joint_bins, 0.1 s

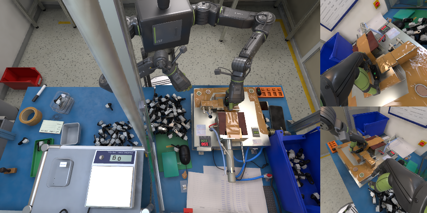R joints 77 28 -58 117 71 -83 75, 411 34 209, -24 42 -87, 94 31 -11, 6, tips 15 32 125, 15 62 126, 7 43 74, -10 40 66, -21 39 59. L joints 101 56 -100 106 72 -59 42, 531 227 126, -2 1 -100, -97 24 2, 33, tips 14 -11 111, 16 -77 108, 6 -43 74, -10 -40 66, -22 -39 59. Torso joints 444. Base. Camera 863 -197 1014, -41 7 -91, 23 97 -3

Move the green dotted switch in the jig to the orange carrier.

129 139 129 131 137 132 108 17 128 128 128 128 128 128 128 128 128 128 128 128 128 128 128 128 128 128 128 128 128 128 47 128 125 128 128 131 127 128 128 126 128 128 127 128 128 128 128 128 128 128
